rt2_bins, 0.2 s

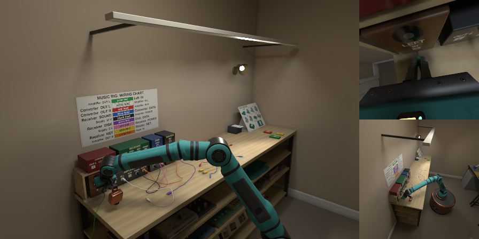R 924 433 50, 54 -9 -84, -16 -99 0, 10. Camera -100 1122 733, 55 -80 -24, -82 -57 -1

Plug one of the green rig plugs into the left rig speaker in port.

0 128 128 128 128 128 128 255
